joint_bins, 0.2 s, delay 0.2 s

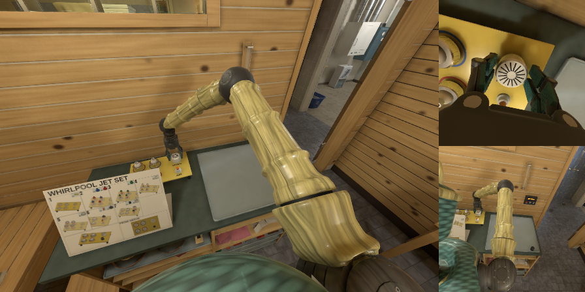R joints 110 7 36 75 -49 -52 48, 879 -20 91, 1 0 -100, -9 -100 0, 65. Torso joints 715. Base. Head -22 40. Camera 130 -32 753, 71 -28 -64, -37 -93 0

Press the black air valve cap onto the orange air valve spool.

128 128 128 128 128 128 128 179 128 128 128 128 128 128
